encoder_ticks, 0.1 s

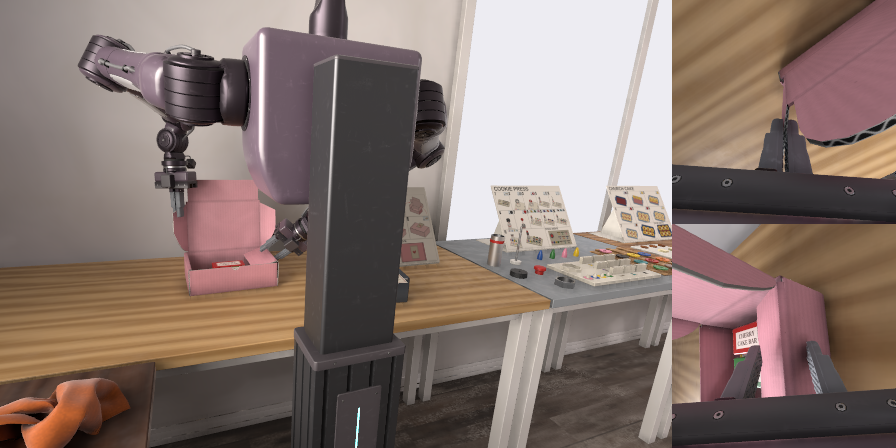R joints 71 40 -120 102 4 -18 -42, 490 -4 879, 48 61 -63, 2 -73 -68, 44. L joints 105 34 -122 75 -73 23 -89, 552 255 1001, -11 -4 -99, -61 -78 9, 2. Torso joints 816. Base. Camera -650 268 1261, 89 -39 -23, -38 -92 6
2853,2505,686,3209,2089,1838,1566,44,3238,2435,655,2901,1218,2312,1038,2,816,0,0,2048

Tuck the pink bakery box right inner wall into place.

2857,2495,689,3209,2069,1821,1572,44,3237,2432,653,2895,1215,2318,1034,0,816,0,0,2048
